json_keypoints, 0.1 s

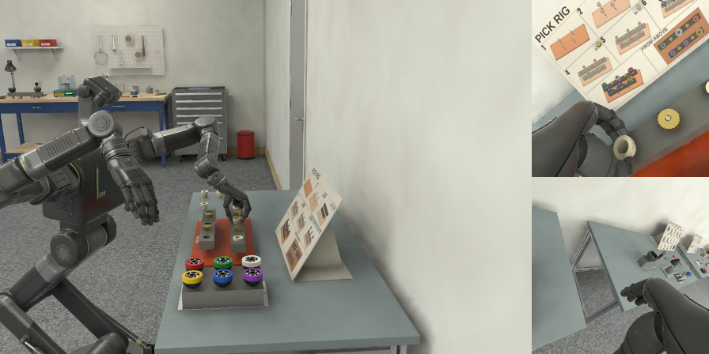R 474 -432 321, 0 0 -100, 88 -47 0, 96, tips 15 -12 123, 21 106 124, 4 106 125, -13 107 122, -28 104 102. L 498 182 95, 0 0 -100, -93 -36 0, 26, tips 15 -26 124, 24 -67 125, 6 -67 125, -10 -42 56, -22 -42 51. Base. Camera 1073 -1406 706, -27 93 -26, 96 28 -1
{"right": {"points": [474.4, -432.1, 440.6, 422.8, -404.2, 320.9, 525.1, -458.9, 320.3], "thumb": [15.0, -12.0, 123.1], "index": [21.1, 105.6, 124.2], "middle": [4.0, 106.3, 125.3], "ring": [-12.5, 106.7, 121.6], "little": [-28.1, 104.4, 102.2]}, "left": {"points": [497.3, 181.2, 214.8, 476.1, 173.4, 94.7, 519.0, 189.9, 94.9], "thumb": [15.4, -26.1, 124.2], "index": [24.1, -67.1, 124.9], "middle": [6.2, -67.1, 124.8], "ring": [-10.5, -42.4, 56.1], "little": [-21.9, -41.8, 50.8]}, "base": [0.0, 0.0, 0.000]}

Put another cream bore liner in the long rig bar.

{"right": {"points": [474.4, -432.0, 440.6, 422.8, -404.3, 320.9, 525.1, -459.0, 320.4]}, "left": {"points": [497.3, 181.3, 209.7, 483.1, 176.2, 89.7, 511.9, 187.3, 89.8], "thumb": [16.2, -42.3, 119.5], "index": [22.7, -58.5, 122.5], "middle": [5.9, -58.6, 122.0], "ring": [-10.7, -42.6, 55.8], "little": [-21.4, -41.8, 50.7]}, "base": [-0.1, 0.0, 0.000]}
